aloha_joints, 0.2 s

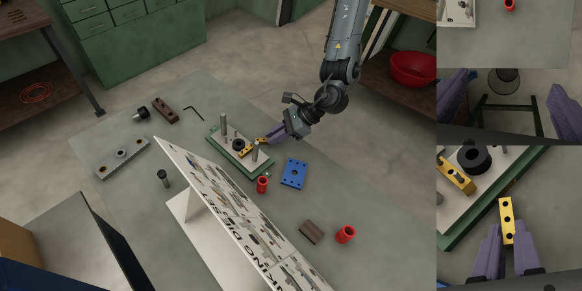R joints 18 54 -86 79 20 -49 -70, 376 -468 24, 52 -43 -74, -64 -77 0, 16. L joints 94 11 -115 98 -58 -3 -107, 452 -9 308, 9 -13 -99, -97 20 -11, 94. Torso joints 670. Base. Camera 799 -187 627, -36 -49 -79, -76 65 -5
[1.648, 0.198, -1.999, 1.702, -1.010, -0.053, -1.859, 1.00, 0.322, 0.934, -1.495, 1.375, 0.345, -0.857, -1.223, 0.17, 0.670, 0.000, 0.000, 0.000]

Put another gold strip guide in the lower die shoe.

[1.648, 0.198, -1.999, 1.702, -1.010, -0.053, -1.859, 1.00, 0.322, 0.934, -1.495, 1.375, 0.345, -0.857, -1.223, 0.00, 0.670, 0.000, 0.000, 0.000]
